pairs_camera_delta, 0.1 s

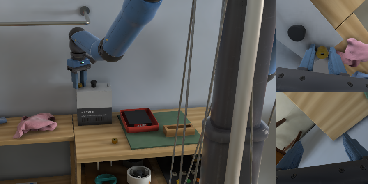R 445 -63 1836, -3 88 46, -93 -20 32, 94. L -262 -33 1782, -3 93 36, -71 24 -66, 32. Base. Camera 813, 3 -93 -37

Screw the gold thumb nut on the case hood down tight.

R: position x=+0 y=+0 z=+0 | L: position x=+0 y=+0 z=+0 grip=-19 | base forward=+0 left=+0 turn_left=+0.0
